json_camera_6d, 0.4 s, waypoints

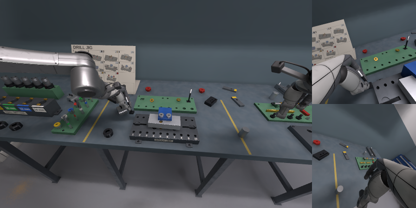R 415 25 397, 1 77 64, 77 -42 49, 20, tips 16 25 122, 17 76 123, 7 47 80, -11 43 71. L -128 13 568, 36 73 58, -1 63 -78, 0, tips 17 -39 134, 17 -59 136, 7 -48 69, -11 -46 61. Base. Head 5 40. Camera 466, 0 -76 -65
{"right": {"position": [0.415, 0.025, 0.397], "rotation": [-0.643, -0.488, 0.591, 0.766, -0.417, 0.489], "gripper": 0.020, "thumb": [0.016, 0.025, 0.122], "index": [0.017, 0.076, 0.123], "middle": [0.007, 0.047, 0.080], "ring": [-0.011, 0.043, 0.071]}, "left": {"position": [-0.128, 0.013, 0.568], "rotation": [0.935, -0.270, -0.231, -0.011, 0.627, -0.779], "gripper": 0.000, "thumb": [0.017, -0.039, 0.134], "index": [0.017, -0.059, 0.136], "middle": [0.007, -0.048, 0.069], "ring": [-0.011, -0.046, 0.061]}, "base": [0.000, 0.000, 0.000], "head": [0.086, 0.699]}

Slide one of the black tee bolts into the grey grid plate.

{"right": {"position": [0.414, 0.025, 0.396], "rotation": [-0.643, -0.488, 0.591, 0.766, -0.418, 0.489], "gripper": 0.020, "thumb": [0.015, 0.025, 0.122], "index": [0.017, 0.076, 0.123], "middle": [0.007, 0.047, 0.080], "ring": [-0.011, 0.043, 0.071]}, "left": {"position": [-0.142, 0.078, 0.559], "rotation": [0.902, -0.303, -0.308, -0.066, 0.608, -0.791], "gripper": 0.000, "thumb": [0.017, -0.047, 0.132], "index": [0.018, -0.052, 0.133], "middle": [0.007, -0.048, 0.069], "ring": [-0.011, -0.046, 0.061]}, "base": [0.000, 0.000, 0.000], "head": [0.086, 0.699]}
